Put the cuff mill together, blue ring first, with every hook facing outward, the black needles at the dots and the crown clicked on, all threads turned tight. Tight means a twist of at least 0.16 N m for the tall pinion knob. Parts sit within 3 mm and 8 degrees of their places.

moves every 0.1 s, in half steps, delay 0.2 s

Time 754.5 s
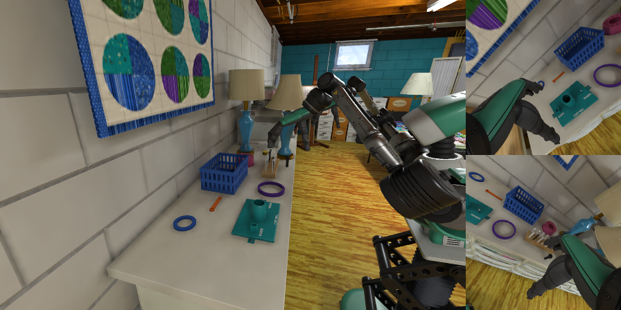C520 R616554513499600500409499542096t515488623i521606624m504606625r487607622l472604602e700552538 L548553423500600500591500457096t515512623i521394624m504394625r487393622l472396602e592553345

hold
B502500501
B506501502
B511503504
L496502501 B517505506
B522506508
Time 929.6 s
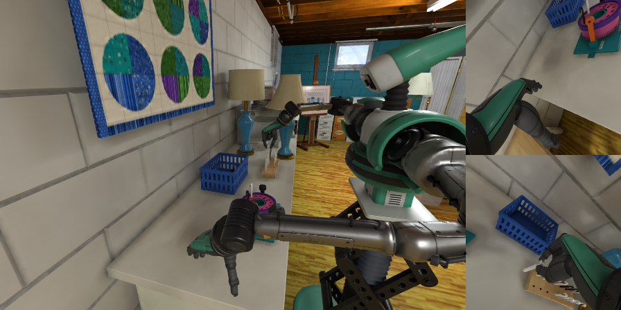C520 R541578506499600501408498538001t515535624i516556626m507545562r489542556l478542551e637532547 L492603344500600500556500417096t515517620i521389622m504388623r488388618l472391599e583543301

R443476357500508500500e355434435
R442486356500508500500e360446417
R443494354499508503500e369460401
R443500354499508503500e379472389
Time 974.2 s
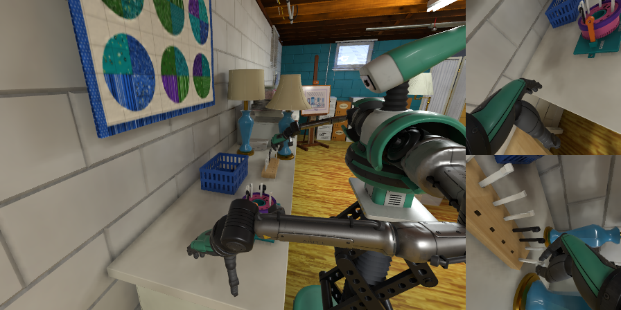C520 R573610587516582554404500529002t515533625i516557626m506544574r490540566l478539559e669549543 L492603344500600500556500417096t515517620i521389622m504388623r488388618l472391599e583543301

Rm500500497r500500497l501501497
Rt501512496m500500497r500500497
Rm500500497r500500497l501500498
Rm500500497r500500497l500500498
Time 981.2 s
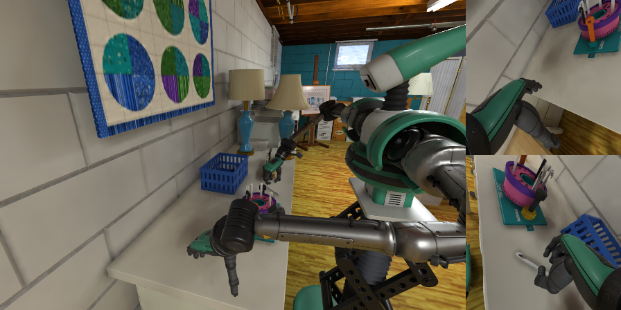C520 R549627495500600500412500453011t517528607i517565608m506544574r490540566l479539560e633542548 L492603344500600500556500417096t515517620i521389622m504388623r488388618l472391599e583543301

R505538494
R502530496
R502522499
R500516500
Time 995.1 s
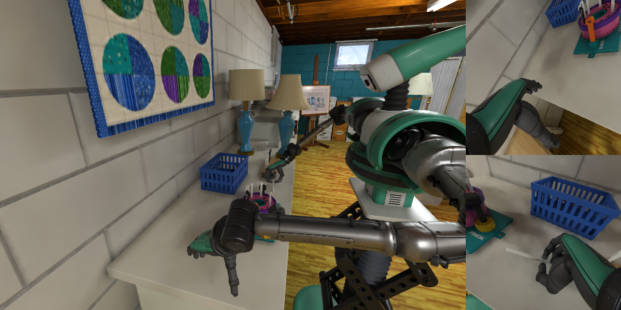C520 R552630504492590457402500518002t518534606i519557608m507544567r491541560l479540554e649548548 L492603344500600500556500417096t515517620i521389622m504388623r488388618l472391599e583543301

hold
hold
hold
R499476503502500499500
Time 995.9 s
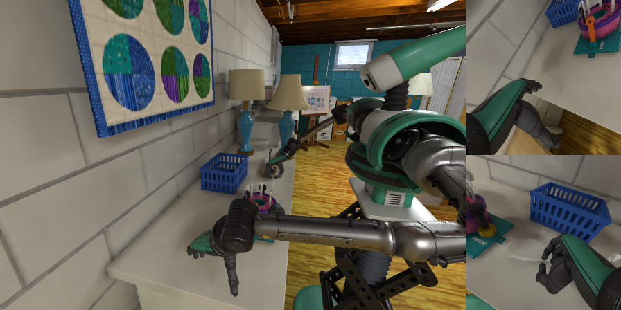C520 R552620506492592462402500519001t518534606i519557608m507544567r491541560l479541554e654546547 L492603344500600500556500417096t515517620i521389622m504388623r488388618l472391599e583543301

R513436557551502489500
R513456564555504489500t500504498i500496498m500500499r499501499l500500499
R511470565557502487500t501505498m500501498r499501498
R511478565559502486500i501495497m500501498l500501498
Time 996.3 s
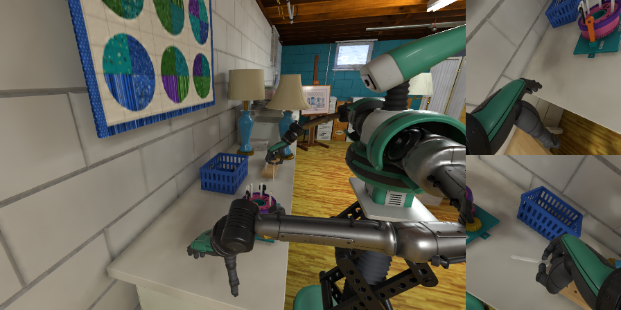C520 R555605520500600499402500522001t518534607i518556608m507544567r490542559l478541554e658544547 L492603344500600500556500417096t515517620i521389622m504388623r488388618l472391599e583543301

R513482564560502488500m500501497r500501498
R512482567560502488500r500501498l500501498
R512482567559502486500
R512484567559504486500
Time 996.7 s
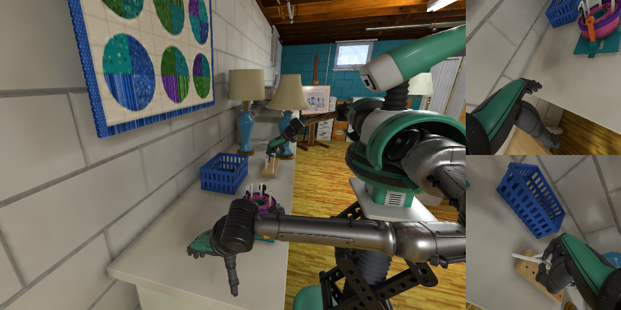C520 R558601535509592539403500523002t518534607i519556608m507545564r490543557l478542552e654544547 L492603344500600500556500417096t515517620i521389622m504388623r488388618l472391599e583543301

R512486567557504487500
R513488564554502487500
R511492558551502486500
R508506543539502490500e476500504
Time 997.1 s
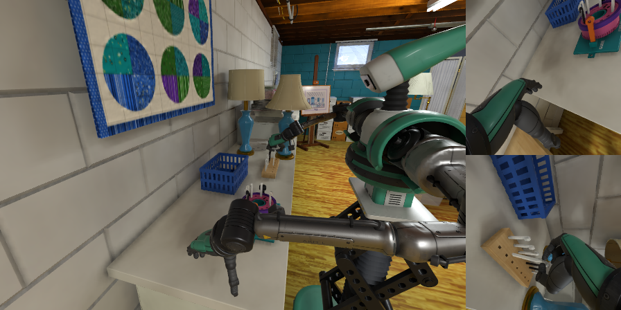C520 R561597548518571568403500526002t518534607i519556608m507545563r490543556l478542551e650545548 L492603344500600500556500417096t515517620i521389622m504388623r488388618l472391599e583543301

R507522527524502493500
R503522515512500496500t500504498i500496499
R502522503t500503498i500498499m500499501r500499501l501499501
R500510500m500499503r500499502l501499502
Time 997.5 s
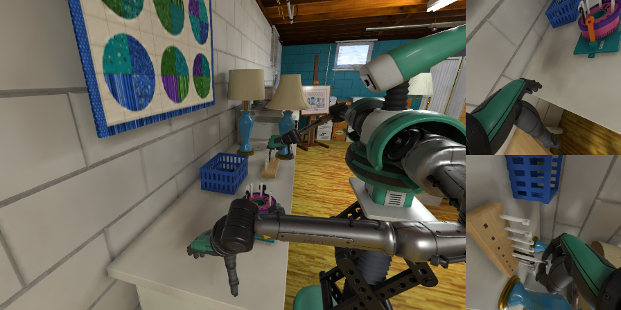C520 R563600555522555580404500527002t518534607i518556608m507545563r490543556l478542551e647545548 L492603344500600500556500417096t515517620i521389622m504388623r488388618l472391599e583543301

Rr500499503l501499503
R500500500m500500503
hold
hold
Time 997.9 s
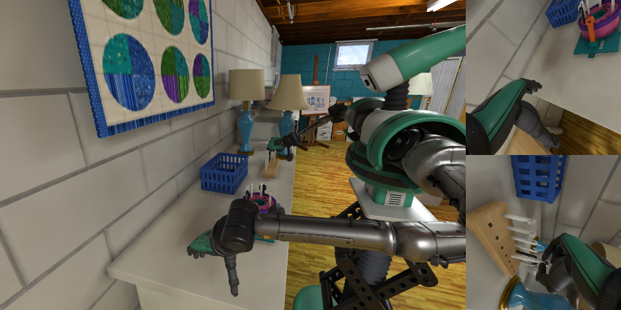C520 R563601555522555581404500526001t518534606i518557608m507544567r490542560l479541554e646545548 L492603344500600500556500417096t515517620i521389622m504388623r488388618l472391599e583543301

hold
R500504500488502504500
R498508501477504506500
R498510501474504508500
R498508501474502508500
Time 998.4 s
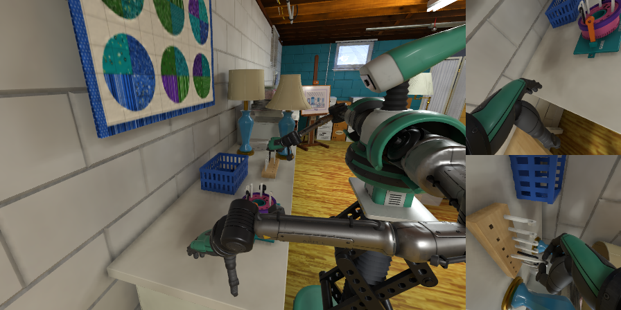C520 R563602555522562576404500528002t518534606i518557608m507544567r490542560l479541554e648545548 L492603344500600500556500417096t515517620i521389622m504388623r488388618l472391599e583543301

R498506501480502506500
R498504501488502504500
R499502498
hold
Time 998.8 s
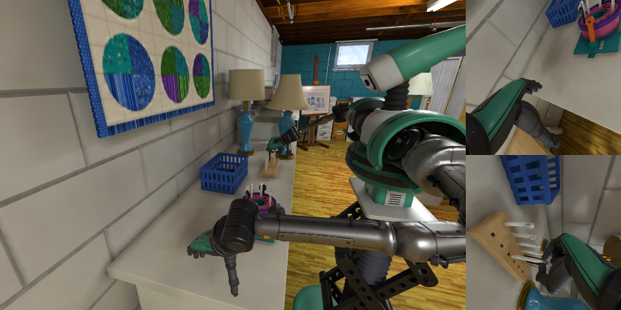C520 R562604555520573566404500529002t518534606i518557608m507544567r490542560l479541554e651545548 L492603344500600500556500417096t515517620i521389622m504388623r488388618l472391599e583543301

hold
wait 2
R501506502500498500500
R501512502498496501500
R501514502
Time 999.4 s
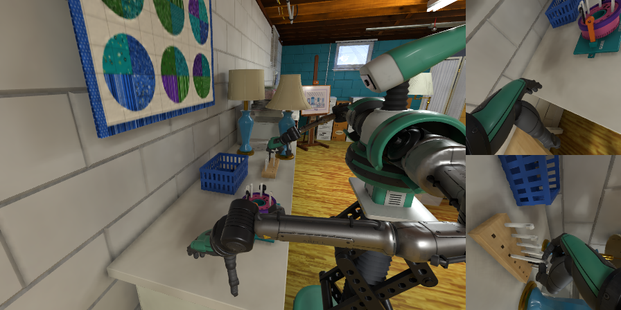C520 R562605555520573566404500529002t518534606i518557608m507544567r490542560l479541554e652545548 L492603344500600500556500417096t515517620i521389622m504388623r488388618l472391599e583543301

R500510500
R500506500
Ri501497499r500500501
R500500500
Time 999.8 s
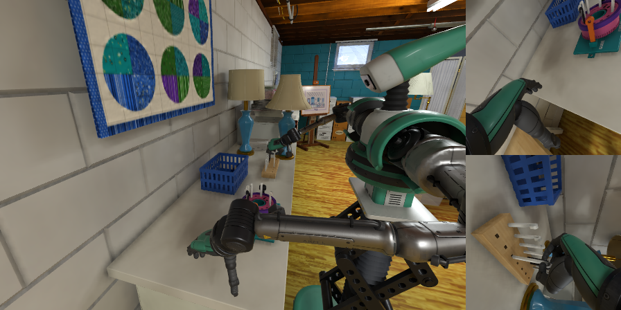C520 R562607555519573565404500528000t518536605i519555607m507544567r490542560l479541554e652545548 L492603344500600500556500417096t515517620i521389622m504388623r488388618l472391599e583543301

R500500500t499503502i500496501m499499507r500499506l500498505
Ri500497501
Rt500503501l500499504
Rt500504500
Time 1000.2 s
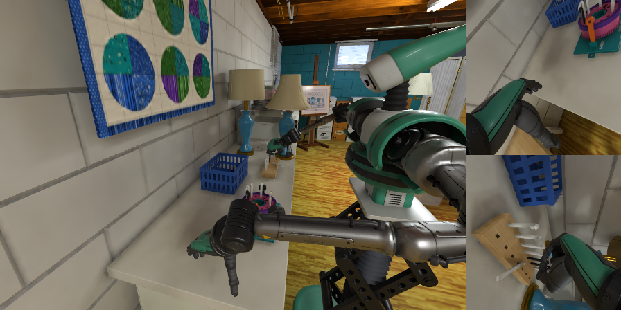C520 R562607555519573565404500528000t517539607i519552608m506543573r490541565l478539559e652545548 L492603344500600500556500417096t515517620i521389622m504388623r488388618l472391599e583543301

Rt500501499i500498499
Rt501504497i501495497m500501498r500500498l501501498
Rm500500497r500500497
Rt500502499i500497498m500500497r500500497l501500497
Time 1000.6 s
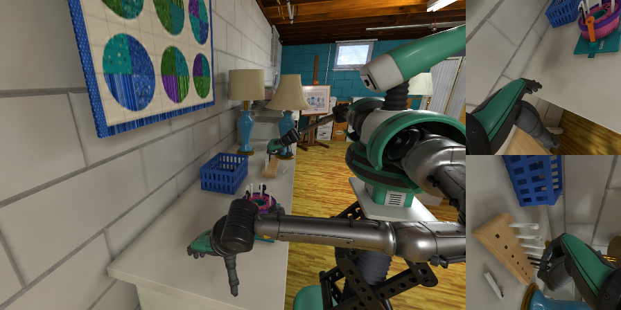C520 R562607555519573565404500528000t517540606i519551608m506543573r490541565l479539559e652545548 L492603344500600500556500417096t515517620i521389622m504388623r488388618l472391599e583543301

Rt500502499m500500497r500500497l500500498
R500484500m500500497l500500498
R499464498498500501500m500501498r500501498
R493456493488500504500l500501499
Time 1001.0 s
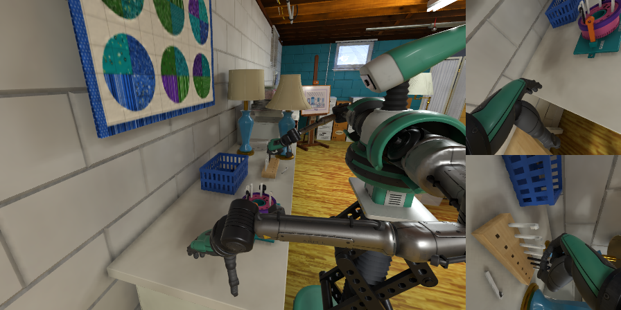C520 R562606555519573565404500527000t517540606i519551608m506543569r490541562l479539556e652545548 L492603344500600500556500417096t515517620i521389622m504388623r488388618l472391599e583543301

R484460484476500507500t500502499i500498499
R473468472459502511500
R463474465444502514500t500501499
R458478461439502518500
